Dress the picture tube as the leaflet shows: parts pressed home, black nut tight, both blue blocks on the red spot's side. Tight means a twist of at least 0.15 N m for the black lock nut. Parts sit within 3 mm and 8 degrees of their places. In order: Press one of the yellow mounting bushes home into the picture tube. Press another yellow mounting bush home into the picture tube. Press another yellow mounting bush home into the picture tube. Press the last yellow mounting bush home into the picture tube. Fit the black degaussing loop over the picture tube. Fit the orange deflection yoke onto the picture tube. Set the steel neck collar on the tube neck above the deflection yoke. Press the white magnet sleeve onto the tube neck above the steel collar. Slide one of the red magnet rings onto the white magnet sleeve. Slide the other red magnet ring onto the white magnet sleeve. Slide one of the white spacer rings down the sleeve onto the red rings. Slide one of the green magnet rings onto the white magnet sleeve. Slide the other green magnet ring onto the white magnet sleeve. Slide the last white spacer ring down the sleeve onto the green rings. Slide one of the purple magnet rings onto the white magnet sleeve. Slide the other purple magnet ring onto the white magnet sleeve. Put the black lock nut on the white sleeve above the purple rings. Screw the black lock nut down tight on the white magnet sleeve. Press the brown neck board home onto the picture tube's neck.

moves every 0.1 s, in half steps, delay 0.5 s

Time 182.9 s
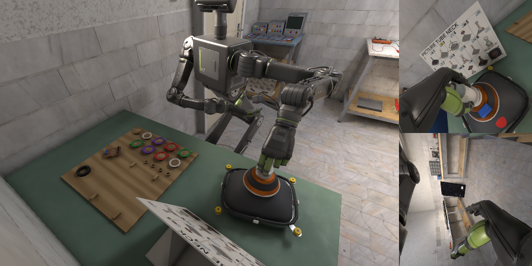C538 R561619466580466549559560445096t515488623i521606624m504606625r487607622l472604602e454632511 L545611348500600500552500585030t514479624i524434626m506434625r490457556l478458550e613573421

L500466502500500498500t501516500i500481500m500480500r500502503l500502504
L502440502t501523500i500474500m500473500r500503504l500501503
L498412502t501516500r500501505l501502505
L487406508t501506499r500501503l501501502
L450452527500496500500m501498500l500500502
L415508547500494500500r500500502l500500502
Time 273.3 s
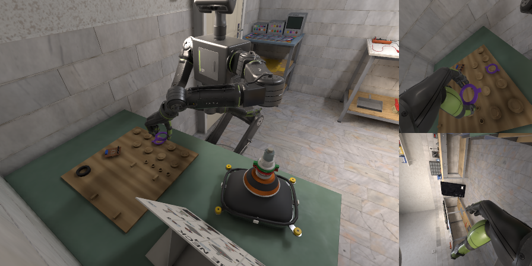C538 R560619466580466549559559445096t515488623i521606624m504606625r487607622l472604602e455632511 L458615394498600500594502465050t515486624i524421625m506421625r490459559l478460553e555565391

L593450442500444498500
L593454442500444498500
L593460444500442498500
L594462447498442498500
L596466451498442498500
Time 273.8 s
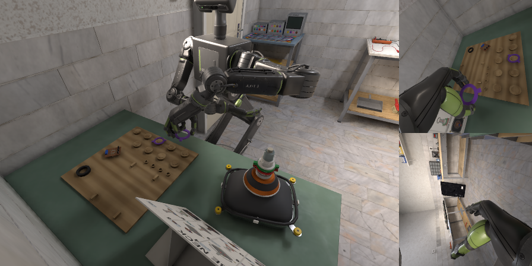C538 R560619466580466549559560445096t515488623i521606624m504606625r487607622l472604602e454632511 L483599377497600500598503520050t515486624i524421625m506421625r490459559l478460553e580564397

L597470455500442500500
L597476457500442500500
L594482461500442498500
L594488467500442498500
L591496472500444498500
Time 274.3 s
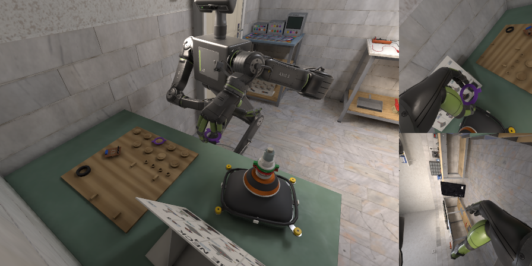C538 R561619466580466549559559445096t515488623i521606624m504606625r487607622l472604602e454632511 L512588360498600499569502572050t515486624i524421625m506421625r490459559l478460553e594569404

L584506479500446498500
L564516491500458498500
L540522500500472498500
L518516501500486498500
hold
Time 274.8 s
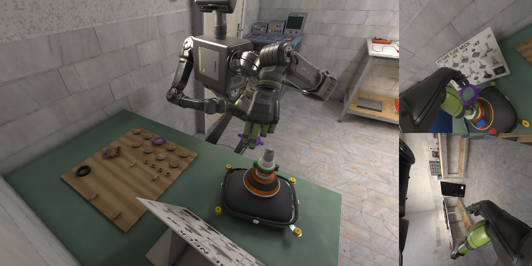C538 R561619466580466549559559445096t515488623i521606624m504606625r487607622l472604602e454632511 L536586351498600498526502596050t515486624i524421625m506421625r490459559l478460553e601574409

L498498502
hold
hold
hold
L498498502
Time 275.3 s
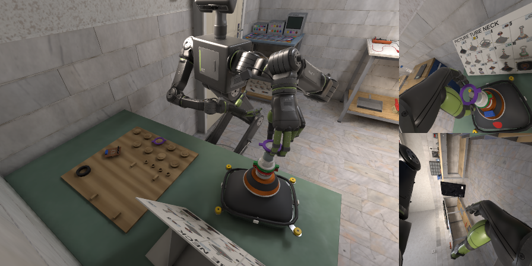C538 R561619466580466549559559445096t515488623i521606624m504606625r487607622l472604602e454632511 L546590349500600498503502600050t515486624i524421625m506421625r490459559l478460553e604576412

hold
L498498502
hold
hold
L495516503
L494536503
L495544503
L498540502e509516511
L500524502
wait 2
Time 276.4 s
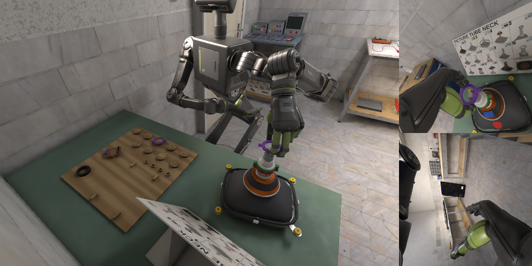C538 R561619466580466549559559445096t515488623i521606624m504606625r487607622l472604602e454632511 L546593349500600498504502600050t515486624i524421625m506421625r490459559l478460553e605577413

hold
L498500502
L498504502
L500506502
L500508502
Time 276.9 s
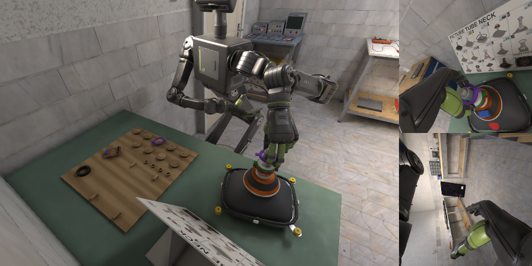C538 R561619466580466549559559445096t515488623i521606624m504606625r487607622l472604602e455632511 L546600349500600498503502600050t515486624i524421625m506421625r490459559l478460553e606579414

hold
L500500502
hold
hold
L498514502
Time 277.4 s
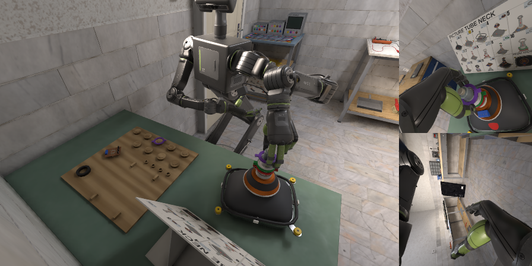C538 R561619466580466549559559445096t515488623i521606624m504606625r487607622l472604602e455632511 L546602349500600498504502600050t515486624i524421625m506421625r490459559l478460553e607579415

L498528502
L498522502
hold
hold
hold
L500498502t501497500i499502500m500502500
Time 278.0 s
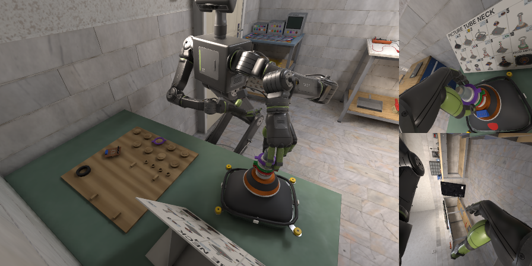C538 R561619466580466549559559445096t515488623i521606624m504606625r487607622l472604602e455632511 L546606349500600498503502600050t515486624i524421625m506421625r490459559l478460553e608580415

Lt501500500i500501500m500501500
Lt500502500i500498500m500498500
L498492502t500504500i500496500m500495500
L498466502t500510500i500489500m500488500r500500502l500500502
L495438503t500514500i500485500m500485500
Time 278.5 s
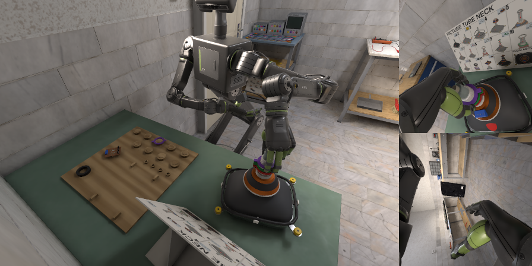C538 R561619466580466549559559445096t515488623i521606624m504606625r487607622l472604602e455632511 L546606349500600498503502600051t515487624i524421625m506421625r490459559l478460553e608580416

L477432507500502500500t500510500i500489500m500489500
L454442512r500500502l500500502
L423478528500504498500
L401518543500504498500r500500502
L393538554500504500500r500500502l500500502
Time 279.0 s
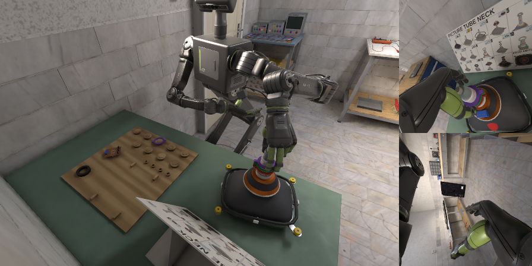C538 R561619466580466549559559445096t515488623i521606624m504606625r487607622l472604602e455632511 L545600349500600498503502600072t515497625i524410626m506410626r490459560l478460555e606579414

L399542558500504500500r500500502
L404544563500504500500r500500502
L406546567r500500502e440472467
L407546570500502502500l501501501
L409546570500502502500r500501501
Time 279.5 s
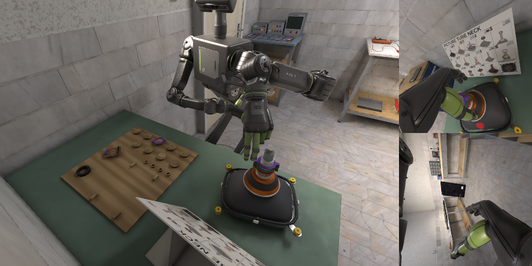C538 R560619466580466549559559445096t515488623i521606624m504606625r487607622l472604602e455632511 L524598358500600498507502600082t515502624i524405626m506405625r490459563l478460557e596571405

L411550570502502500500
L413548573500502500500l500500501
L415548575500502500500e390488480
L417548575e387494488
L417548575e383504496
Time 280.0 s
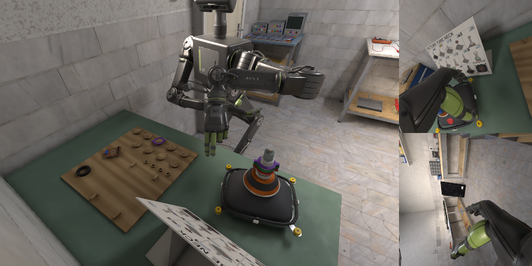C538 R561619466580466549559559445096t515488623i521606624m504606625r487607622l472604602e455632511 L498611376500600498510502600082t515502624i524405626m506405625r490459566l479461559e577564396

L418548577e380514505
L420548580e381520515
L420548582e385528524
L420548582e388532535
L422544582e391534545
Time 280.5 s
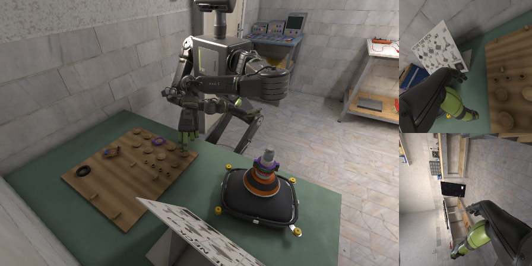C538 R560619466580466549559559445096t515488623i521606624m504606625r487607622l472604602e455632511 L472627398500600498511502599082t515502624i524405626m506405625r490460566l478461560e545562391

L424542584500498502500e395534554
L428538581500496502500
L444530567
L459516549
L480508525
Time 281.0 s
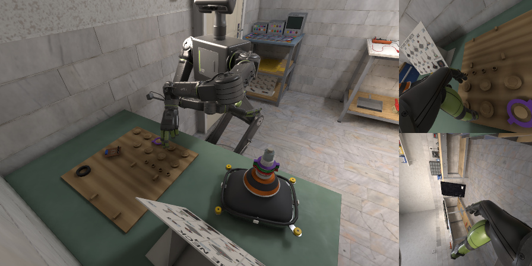C538 R560618466580466549559559445096t515488623i521606624m504606625r487607622l472604602e455632511 L450640421500600498510502599082t515502624i524405626m506405625r490460566l478461560e513570400

hold
hold
L500498500500498500500
hold
L499502504500500500500t500495500i500505500m500505500
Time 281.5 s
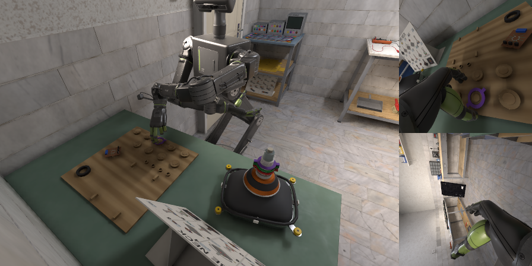C538 R560619466580466549559559445096t515488623i521606624m504606625r487607622l472604602e455632511 L439647434500600498509502600082t515502624i524405626m506405625r490460566l478461560e496577412

L501508504500502500500
L501514504t500495500i500504500m500505500
L499516504500502500500t500496500i500505500m500505500
L499516504t500499500i499500500m501500500
L500516502t500495500i500502500m500502500r500500499l501500499
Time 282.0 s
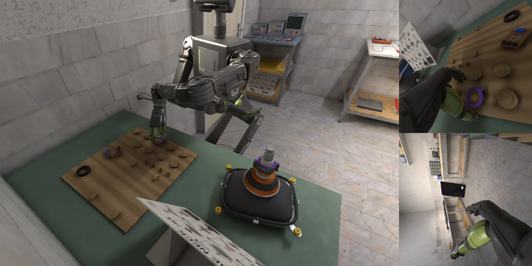C538 R560619466580466549559559445096t515488623i521606624m504606625r487607622l472604602e455632511 L439647434500600498508502600077t515499625i524408626m506407625r490460566l478461560e496577412

L500516502t500497500i500502500m500502500r500499500l501500500e497506504
L502516502t500497500i500502500l500500499e497506504
L502512502t500501500i500499500m500501500r500500501l500501500e500504500
Lt499500500i500501500
Li500501500
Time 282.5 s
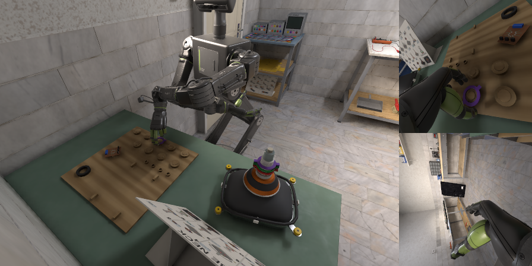C538 R560619466580466549559559445096t515488623i521606624m504606625r487607622l472604602e455632511 L439652434500600498509502600069t515495624i523411626m506411625r490460566l479461560e496580413

hold
hold
L499500504t500496500i500504500m500505500
hold
Lt500496500i500505500m500505500
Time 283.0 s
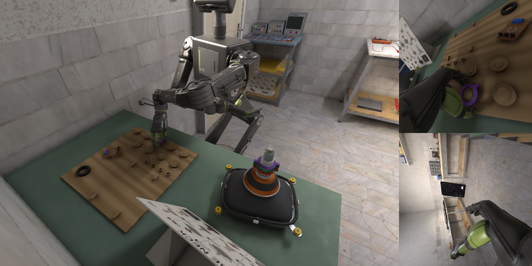C538 R560619466580466549559559445096t515488623i521606624m504606625r487607622l472604602e455632511 L439655434500600498510502600064t515493624i524414626m506413625r490460566l479461559e495581413

Lt500496500i500505500m500505500
Lt500496500i500505500m500505500
Lt500496500i500505500m500505500
L502494500t500499500i500501500m500501500
L504472499t501494499i500502499m500502499r500500498l500499499
L511446491500502500500t501493499r500500497l501500497
